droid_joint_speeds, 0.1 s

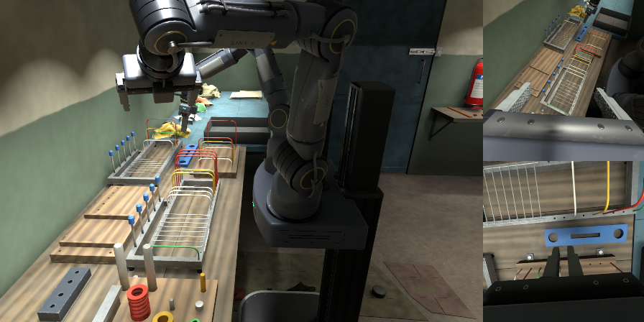R joints 34 25 15 90 -26 50 -9, 496 -412 1014, 20 1 -98, 0 -100 -1, 13. L joints 26 -1 -10 77 33 104 -99, 363 348 1308, 28 -71 -64, -93 -37 0, 110. Torso joints 569. Base. Camera 180 951 1445, 4 -92 -39, -100 -4 0

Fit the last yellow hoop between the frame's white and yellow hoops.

[0.25, -0.66, 0.03, 0.90, 0.22, -0.43, -0.17, 0.89, 0.00, 0.00, 0.00, 0.00, 0.00, 0.00, 0.00, 0.00, 0.000, 0.000, 0.000, 0.00]
